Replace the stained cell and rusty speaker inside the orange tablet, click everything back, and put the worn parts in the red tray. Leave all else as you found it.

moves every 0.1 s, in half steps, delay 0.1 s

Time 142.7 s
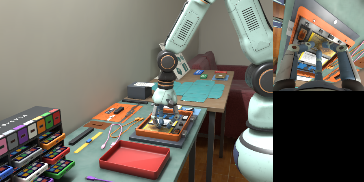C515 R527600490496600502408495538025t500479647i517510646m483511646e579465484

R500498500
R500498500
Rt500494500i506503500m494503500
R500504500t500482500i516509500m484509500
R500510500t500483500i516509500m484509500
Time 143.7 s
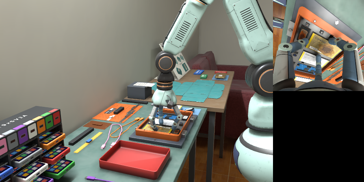C515 R528601490502600500407502538064t500460647i535520647m466520646e576467485

R499496498495500489500
R502492499
R502490499498500497500
R502488499
R500486500
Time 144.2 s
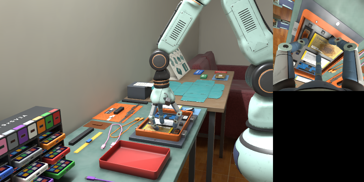C515 R528599490508600497408508538064t500460647i535520647m466520646e576467485

R500490500
hold
hold
R508500497501500497500
R513500494499500496500
R511500495
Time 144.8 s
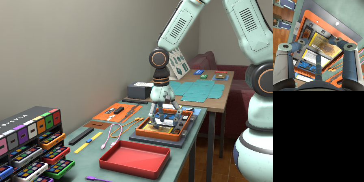C515 R529598490509600497408509538064t500460647i535520647m466520646e577466485

R504500499499500498500
hold
R500500500
R502502499
R502510499
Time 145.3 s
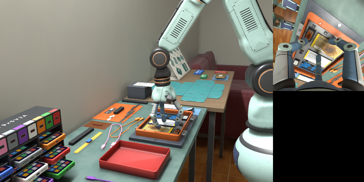C515 R530598489510599496408511538064t500460647i535520647m466520646e577466485

R500520500
R498522501
R498518501
R500510500
hold
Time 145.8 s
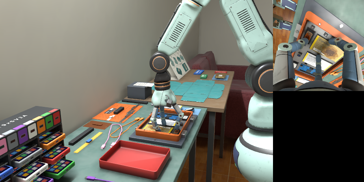C515 R530602489510599496408511538064t500460647i535520647m466520646e573468486

hold
Rt500506500i495497500m505497500
R500502500t500504499i495497499m505497499
Rt500518495i477487492m522487492
Rt500514496i482490494m518490494
Rt500507498i487493496m514493496
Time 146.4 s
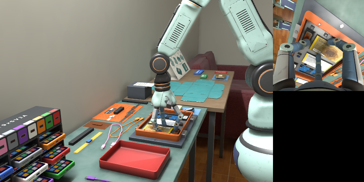C515 R530602489510599496408510538049t500472644i530516646m469516646e573468486

Ri486494495m515494495
Rt500499500i484494495m516493495
Rt500501499i483493494m518493494
Rt500503499i482492494m519492494
Rt500503499i481492493m520491493
Rt500503500i480491493m521491493
Rt500503499i479491492m522490492
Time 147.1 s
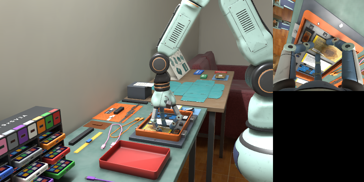C515 R529602489509600497408510538044t500479642i530514646m469515646e573468486

Ri478490491m523490491
Rt500502499i477490491m524490491
Rt500502499i476490490m525489490
Rt500503499i475489489m526489489
Rt500503499i474489489m527488489
Rt500503499i473488488m528488488
Ri472488487m529487487
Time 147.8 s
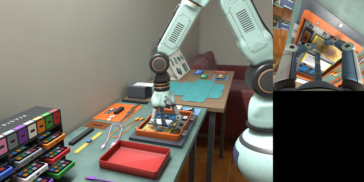C515 R529602490509600497408510538040t500484640i530513646m469514646e573468486

Rt500502499i471488486m530487486
Rt500502499i470487486m531487486
Rt500502499i469487485m532486485
Rt500502499i468486484m533486484
Rt500502499i467486483m534486483
Rt500503498i466486482m535485482
Ri466486481m536485481
Rt500502499i465485481
Ri464485480m537484480
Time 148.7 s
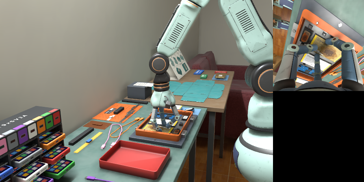C515 R529602490509600497408509538035t500490637i530512646m469512646e573468486

Rt500502500i463484479m538484479
R511500495t500502499i462484478m539484478
Rt500502499i461484477m540483477
Rt500502498i461484476m541483476
Rt500501499i462484477m540484477
Rt500498501i464485479m538485479
R511502495t500497502i465486480m537485480
R509502496t500497502i465486481m536486481
R508502497i466487481
R506504498t500499500i465486481
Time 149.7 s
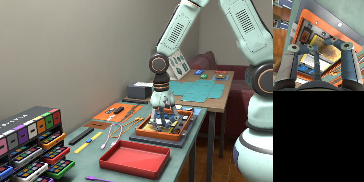C515 R528602490509600497408509538035t500490637i530510646m468511646e573469486

R504502499t500501500m537486481
R502502499
R502502499
R505504497502500506500t500498501i467490483m535490483
R508504497505500514500t500496502i470493486m532492486
